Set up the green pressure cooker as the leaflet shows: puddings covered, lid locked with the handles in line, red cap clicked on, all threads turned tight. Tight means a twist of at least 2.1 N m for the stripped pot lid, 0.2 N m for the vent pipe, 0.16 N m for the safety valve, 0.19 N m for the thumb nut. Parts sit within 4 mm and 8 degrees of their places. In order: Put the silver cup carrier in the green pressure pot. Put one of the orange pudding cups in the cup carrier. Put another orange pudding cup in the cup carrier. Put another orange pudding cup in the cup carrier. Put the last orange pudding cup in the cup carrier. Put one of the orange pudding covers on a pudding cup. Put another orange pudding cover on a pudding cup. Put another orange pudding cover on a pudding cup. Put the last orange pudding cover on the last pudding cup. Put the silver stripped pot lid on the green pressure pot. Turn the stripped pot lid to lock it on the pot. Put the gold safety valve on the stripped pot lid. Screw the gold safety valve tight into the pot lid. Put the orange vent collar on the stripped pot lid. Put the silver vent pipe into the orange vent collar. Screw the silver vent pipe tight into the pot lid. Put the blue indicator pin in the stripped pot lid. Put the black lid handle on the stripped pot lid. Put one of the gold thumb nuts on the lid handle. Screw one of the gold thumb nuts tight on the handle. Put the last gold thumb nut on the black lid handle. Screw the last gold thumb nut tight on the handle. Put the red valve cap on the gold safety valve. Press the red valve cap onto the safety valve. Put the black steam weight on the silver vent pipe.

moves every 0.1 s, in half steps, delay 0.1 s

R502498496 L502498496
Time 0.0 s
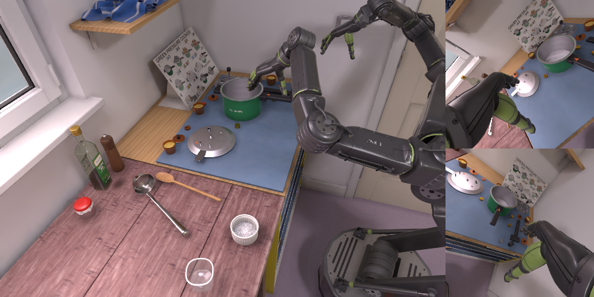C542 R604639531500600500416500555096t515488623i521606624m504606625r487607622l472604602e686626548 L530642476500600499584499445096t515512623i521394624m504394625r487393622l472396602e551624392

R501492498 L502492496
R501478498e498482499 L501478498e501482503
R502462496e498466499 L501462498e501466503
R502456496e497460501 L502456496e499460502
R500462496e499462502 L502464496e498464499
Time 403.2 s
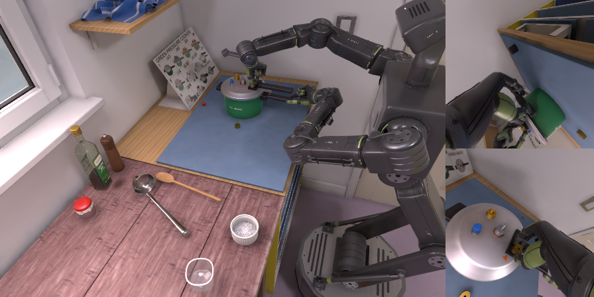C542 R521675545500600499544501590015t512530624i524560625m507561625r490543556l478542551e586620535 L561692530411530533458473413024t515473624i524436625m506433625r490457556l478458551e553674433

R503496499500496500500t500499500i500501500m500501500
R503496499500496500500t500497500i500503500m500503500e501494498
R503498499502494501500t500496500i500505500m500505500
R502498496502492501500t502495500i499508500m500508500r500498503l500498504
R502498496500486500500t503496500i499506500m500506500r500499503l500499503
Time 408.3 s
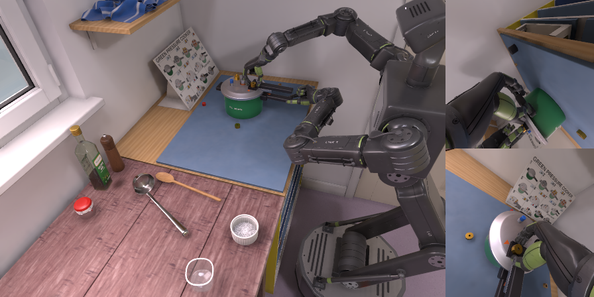C542 R521674545501600500415500553030t515524624i523569625m506570625r491540565l479538558e614619558 L561692530411530533458473413023t515473624i524436625m506433625r490457556l478458551e552674432

Rt500512500i500489500m501489500l500500501
Rm500489500
Rt501507498i500499499m500498499 Lt499488497
Rt502519493i499495497m499495496r499500498l500501498
Rt504529487i498490495m499489493r500500497l501500497
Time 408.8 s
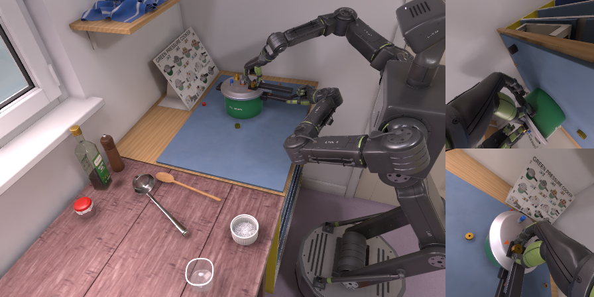C542 R521674545501600500416501554018t515530625i524562625m507564625r491540565l479539559e614619558 L561692530411530533458473413023t515473624i524436625m506433625r490457556l478458551e552674432

R501498498501502503500t503529487i498488495l501500497
R500496500501518503500m499488494r500500497l501501497
R500496500500538500500t503530487i498486495m500485494r500500497l501500498
R499496502500546500500l500500498e470484479
R501496503502548501500t506530487i498487496r500500497l500500498
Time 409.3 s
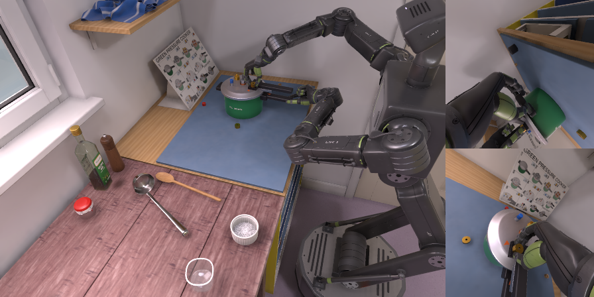C542 R521675545500600499426500568015t512532623i524560624m507564624r490540561l479540555e612618556 L561692530411530533458473413023t515473624i524436625m506433625r490457556l478458551e552674432

R504496502503548499500
R503496504501544498500t509531487i497490497m498483493r500501497l500501498
R504496502500528500500
R505496503500512500500t513531487i497491496m497482492l500501498
Rt514530487r499501499
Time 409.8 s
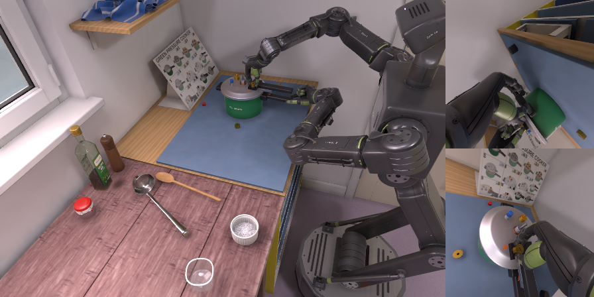C542 R520675545500600500451500587014t508533623i524558624m508565625r491541557l479540552e604616551 L561692530411530533458473413023t515473624i524436625m506433625r490457556l478458551e552675433

hold
Rt512523492i498493498m500488495l500501500
Rt504508498i499497499m501496498r501500500l500500501
Rt500499500i500501500m501501500
Rt500497500i500503500m500503500l500499500
Rt500495500i500505500m500505500
Rt504493500i500508500m500507500r499499504l500500502
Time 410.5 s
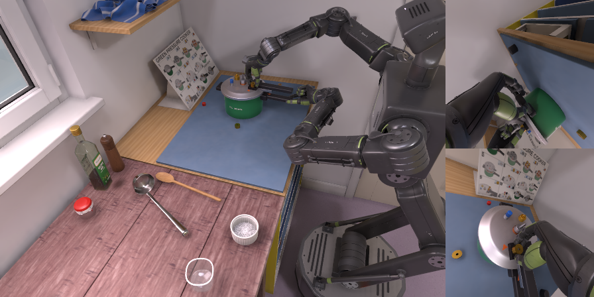C542 R521675545500600499453501588019t508529623i524562625m506566625r491541557l478541552e604616551 L561692531411530533458473413023t515473624i524436625m506433625r490457556l478458551e553675433

Rt506494501i499508501m500502501l501498503
Rt506497501i499505501r499501505l501499505
R500492496i500501501m500499500r500500505
R497468492503496499500i500499500l500500503
R495446488503488499500t501501500r500499503
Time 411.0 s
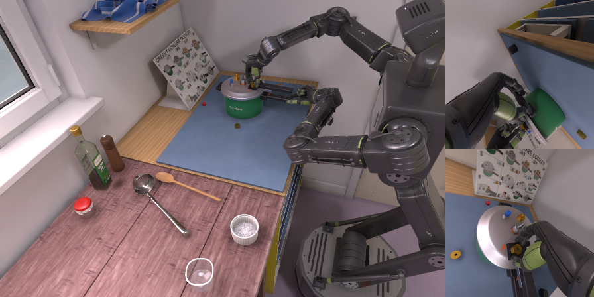C542 R521674546501600500453500588031t514524624i524570625m506569625r490541563l479539557e604616551 L561692531411530533458473413023t515473624i524436625m506433625r490457556l478458551e552675433

R487460476503472495500r500500502l500500502
R477488464506456492500e490498493
R470510456508444493500e486504493
R468520453508436493500e485512495
R467528450511432492500l500500501e483518494
